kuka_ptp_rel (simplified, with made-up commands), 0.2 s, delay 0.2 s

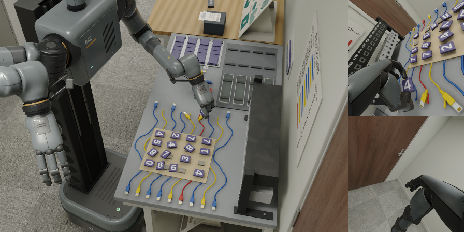R joints 83 144 -68 113 -84 76 -142, 359 -518 482, 0 0 -100, 71 -71 0, 96, tips 17 -13 122, 29 106 123, 6 107 125, -18 107 121. L joints -7 33 -28 122 16 -58 -6, 480 172 65, 17 15 -97, -76 65 -4, 19, tips 17 -22 108, 26 -70 109, 6 -45 64, -13 -42 57. Torso joints 731. Base. Camera 902 -933 1296, -31 61 -73, 89 45 -1

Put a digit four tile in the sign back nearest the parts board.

R: PTP_REL {A1 0.00, A2 -0.02, A3 0.06, A4 -0.04, A5 0.02, A6 0.06, A7 -0.01}
L: PTP_REL {A1 -5.92, A2 0.94, A3 7.38, A4 1.28, A5 2.69, A6 1.22, A7 1.17}
L: GRIP(3.7)
